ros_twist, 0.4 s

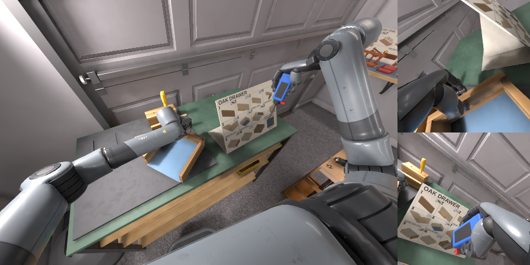R 465 -492 347, -2 0 -100, 100 -1 -2, 34, tips 1 22 121, 25 67 124, 6 78 124, -15 69 121. L 601 -122 87, 0 0 -100, -75 66 0, 8, tips 15 -36 123, 25 -60 124, 6 -62 124, -14 -64 121. Base. Camera 125 -27 634, 62 -22 -75, -33 -94 0

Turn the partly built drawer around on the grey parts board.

right_twist: {linear: {x: 0.000, y: 0.000, z: 0.000}, angular: {x: 0.00, y: 0.00, z: 0.00}}
right_gripper: {position: 0.019}
right_thumb: {thumb_x: 0.000, thumb_y: 0.000, thumb_z: 0.000}
right_index: {index_x: 0.000, index_y: 0.000, index_z: 0.000}
right_middle: {middle_x: 0.000, middle_y: 0.000, middle_z: 0.000}
right_ring: {ring_x: 0.000, ring_y: 0.000, ring_z: 0.000}
left_twist: {linear: {x: 0.047, y: 0.091, z: 0.002}, angular: {x: -0.02, y: -0.01, z: 0.80}}
left_gripper: {position: 0.000}
left_thumb: {thumb_x: 0.000, thumb_y: 0.000, thumb_z: 0.000}
left_index: {index_x: 0.000, index_y: 0.000, index_z: 0.000}
left_middle: {middle_x: 0.000, middle_y: 0.000, middle_z: 0.000}
left_ring: {ring_x: 0.000, ring_y: 0.000, ring_z: 0.000}
cmd_vel: {linear: {x: 0.000, y: 0.000}, angular: {z: 0.000}}
